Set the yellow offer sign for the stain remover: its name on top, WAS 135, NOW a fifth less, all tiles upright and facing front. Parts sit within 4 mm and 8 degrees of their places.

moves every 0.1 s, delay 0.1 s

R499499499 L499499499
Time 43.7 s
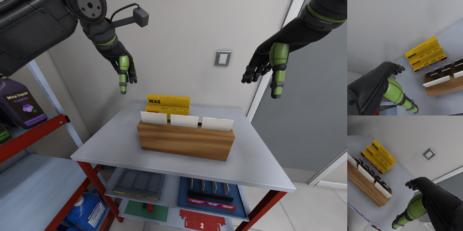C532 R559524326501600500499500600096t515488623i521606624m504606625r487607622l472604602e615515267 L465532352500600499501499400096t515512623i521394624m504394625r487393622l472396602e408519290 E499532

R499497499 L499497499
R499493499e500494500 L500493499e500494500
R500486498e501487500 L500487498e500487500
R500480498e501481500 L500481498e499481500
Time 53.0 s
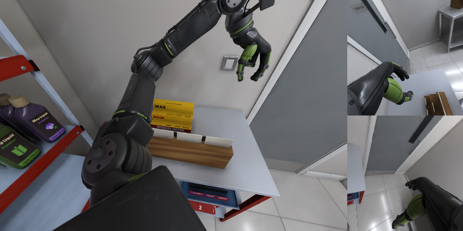C542 R614520234500600500584500554096t515488623i521606624m504606625r487607622l472604602e594512155 L562549350500598479400499494029t515477625i524435626m506431626r490460566l479460560e471544357 E557541

L456572542491523501500t500496500i500503500m500505500
L459571540491523502500t500496500
L462567537492523503500t500495499i499503499m500504499l500500499
L468561532493521503500t501484495i499508497m500508496r500500497l500500498
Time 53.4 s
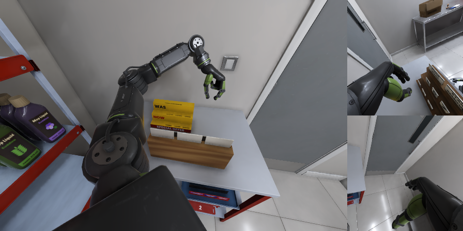C542 R614520234501600500584500554096t515488623i521606624m504606625r487607622l472604602e594512155 L546576366491594467403499523018t515471625i524438626m506437626r490460566l479460560e464554357 E557541

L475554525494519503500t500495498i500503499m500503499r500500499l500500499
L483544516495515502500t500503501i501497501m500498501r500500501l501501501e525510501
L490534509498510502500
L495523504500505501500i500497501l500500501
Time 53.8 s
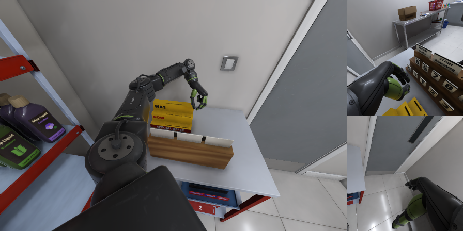C542 R614520234500600500584500554096t515488623i521606624m504606625r487607622l472604602e594512155 L533602378477589461413500550009t515465623i524441625m506440625r490460566l479461559e474561358 E557541

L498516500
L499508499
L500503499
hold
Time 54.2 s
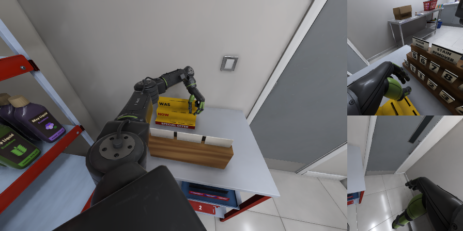C542 R614520234501600500584500554096t515488623i521606624m504606625r487607622l472604602e594512155 L532608379475589461415499553013t515467624i524439625m506439625r490460566l478461560e475563358 E557541

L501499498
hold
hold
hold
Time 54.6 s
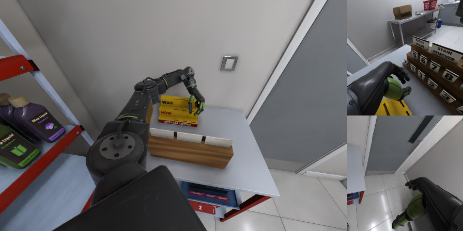C542 R614520234501600500584500554096t515488623i521606624m504606625r487607622l472604602e594512155 L532609379475589462415499553013t515467624i524439625m506439625r490460566l478461560e475563358 E557541

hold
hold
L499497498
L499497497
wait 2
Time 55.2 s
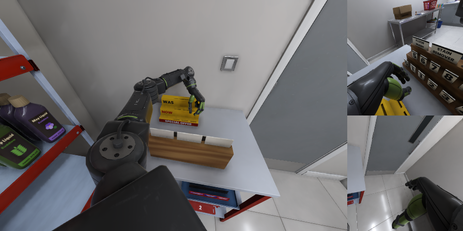C542 R614520234501600500584500554096t515488623i521606624m504606625r487607622l472604602e594512155 L532608379475589462415499553013t515467624i524439625m506439625r490460566l478461560e475563358 E557541

hold
L499498497500503499500
L500497494501507498500
L500496488503516494500
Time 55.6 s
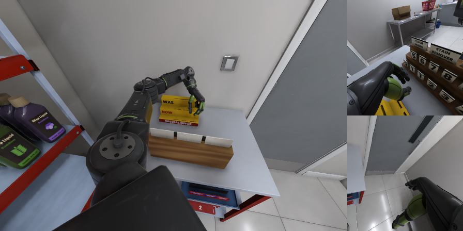C542 R614520234501600500584500554096t515488623i521606624m504606625r487607622l472604602e594512155 L532608378474589463418500557013t515467624i524439625m506439625r490460566l478461560e475563358 E557541

L501495481505524490500
L500496475505530487500
L500497471503533486500
L500498469501533486500
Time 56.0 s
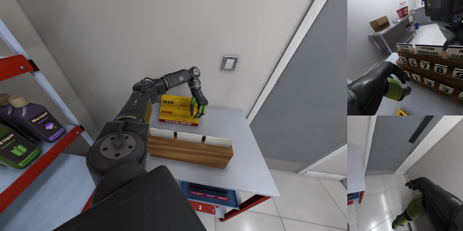C542 R614520234501600500584500554096t515488623i521606624m504606625r487607622l472604602e594512155 L532607369479596479449508586013t515467624i524439625m506439625r490460566l478461560e473564358 E557541

L500499469499533485500e500501500
L500500471497534485500e504502500
L500501474496532487500e507503500
L500504481495526490500
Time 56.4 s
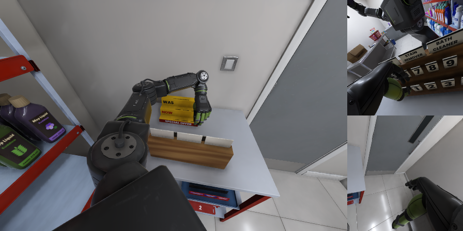C541 R614521234501600500584500554096t515488623i521606624m504606625r487607622l472604602e594512155 L533608357491598483499517599013t515467624i524439625m506439625r490460566l478461560e474565358 E557541

L499507488496520493500
L500508493497511496500
L500507497
L499504499
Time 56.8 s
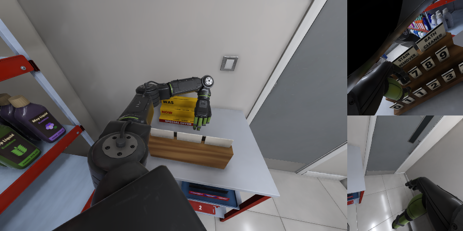C541 R614521234500600500584500554096t515488623i521606624m504606625r487607622l472604602e594512155 L533611354495598480519521596013t515467624i524439625m506439625r490460566l478461560e476567358 E557541

L499502499500500500500
hold
hold
hold
L499502499
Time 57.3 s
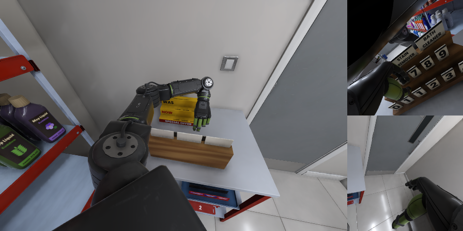C541 R614520234501600500584500554096t515488623i521606624m504606625r487607622l472604602e594512155 L533612354495598480520521596013t515467624i524439625m506439625r490460566l478461560e476567358 E557541

L499507499
L499515498
L499522498
L499525498
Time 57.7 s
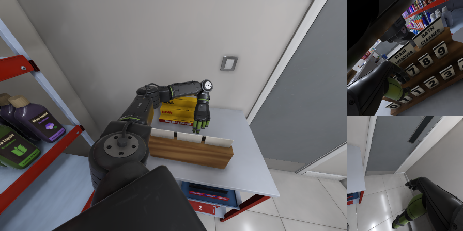C541 R614520234501600500584500554096t515488623i521606624m504606625r487607622l472604602e594512155 L533619353495598480519521596013t515467624i524439625m506439625r490460566l478461560e476570357 E557541

L499524499
L500519499501500499500
L500513499t500495500i500505500m500504500
L499507499
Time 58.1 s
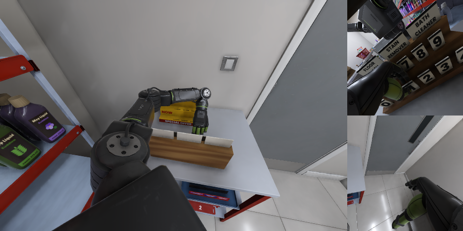C542 R614521234501600500584500554096t515488623i521606624m504606625r487607622l472604602e594512155 L533628353495598480520521596012t515467624i524440625m506439625r490460566l478461560e477573356 E557541

L499503499i500505500m500505500
Lt500496500i500505500m500505500
L500499499t500496500i500505500m500505500
Lt499500500i500505500m500505500
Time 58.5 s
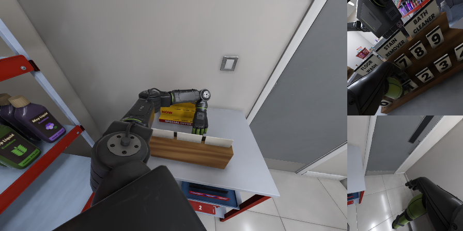C541 R614520234501600500584500554096t515488623i521606624m504606625r487607622l472604602e594512155 L533629353496598480520520596002t515462625i524446626m506445626r490460566l478461560e477573356 E557541

Lt500497499i499502499m500501499
Lt500492497i499503498m500502498r500500498l501500498
L499494499t501489496i499503498r500500497l501500497
L499488499t501491497
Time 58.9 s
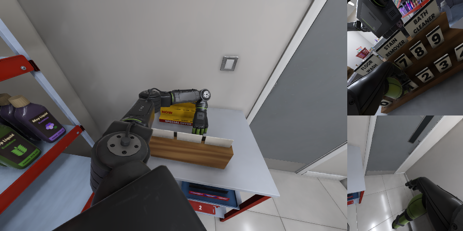C541 R614521234501600500584500554096t515488623i521606624m504606625r487607622l472604602e594512155 L533629353496598480520520596001t515462624i524446626m506446625r490460565l479461559e477573356 E557541

L499480499i499505498m500504498r500500497l501500497e498490502
L499475499500499500500r500500497
L498477500500496500500l500500498
L497483502500491500500r500500497l500500498
